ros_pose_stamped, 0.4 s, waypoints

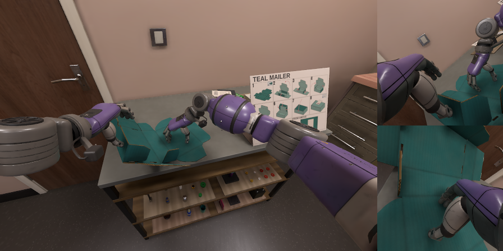R 608 -81 857, 0 1 -100, 33 94 1, 63, tips 15 8 125, 21 86 125, 5 85 125, -13 86 122. L 522 86 1035, 41 -21 -89, -83 34 -45, 75, tips 14 -1 124, 21 -90 125, 4 -90 126, -12 -92 122. Base. Head -14 40. Camera 170 -20 1312, 74 -19 -64, -25 -97 0
right_pose: {position: {x: 0.6075, y: -0.0814, z: 0.8573}, orientation: {x: 0.168, y: 0.986, z: 0.003, w: 0.002}}
right_gripper: {position: 0.0629}
right_thumb: {thumb_x: 0.0152, thumb_y: 0.0076, thumb_z: 0.1246}
right_index: {index_x: 0.0208, index_y: 0.0858, index_z: 0.1253}
right_middle: {middle_x: 0.0045, middle_y: 0.0853, middle_z: 0.1247}
right_ring: {ring_x: -0.0126, ring_y: 0.0859, ring_z: 0.1217}
left_pose: {position: {x: 0.5224, y: 0.0861, z: 1.0351}, orientation: {x: -0.539, y: 0.809, z: -0.204, w: 0.115}}
left_gripper: {position: 0.0746}
left_thumb: {thumb_x: 0.0136, thumb_y: -0.0008, thumb_z: 0.1242}
left_index: {index_x: 0.0209, index_y: -0.0903, index_z: 0.1252}
left_middle: {middle_x: 0.0043, middle_y: -0.0904, middle_z: 0.1257}
left_ring: {ring_x: -0.0125, ring_y: -0.0917, ring_z: 0.1216}
base: {forward: 0.0000, left: 0.0000, turn_left: 0.000}
head: {pan: -0.250, tilt: 0.698}

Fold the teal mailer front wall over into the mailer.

right_pose: {position: {x: 0.6077, y: -0.0824, z: 0.8461}, orientation: {x: 0.166, y: 0.986, z: 0.014, w: 0.002}}
right_gripper: {position: 0.0483}
right_thumb: {thumb_x: 0.0112, thumb_y: 0.0137, thumb_z: 0.1236}
right_index: {index_x: 0.0208, index_y: 0.0860, index_z: 0.1253}
right_middle: {middle_x: 0.0035, middle_y: 0.0853, middle_z: 0.1257}
right_ring: {ring_x: -0.0126, ring_y: 0.0858, ring_z: 0.1217}
left_pose: {position: {x: 0.5448, y: 0.0534, z: 1.0432}, orientation: {x: -0.657, y: 0.727, z: -0.172, w: 0.097}}
left_gripper: {position: 0.0563}
left_thumb: {thumb_x: 0.0166, thumb_y: -0.0088, thumb_z: 0.1252}
left_index: {index_x: 0.0210, index_y: -0.0904, index_z: 0.1252}
left_middle: {middle_x: 0.0043, middle_y: -0.0905, middle_z: 0.1257}
left_ring: {ring_x: -0.0125, ring_y: -0.0915, ring_z: 0.1216}
base: {forward: 0.0000, left: -0.0002, turn_left: 0.000}
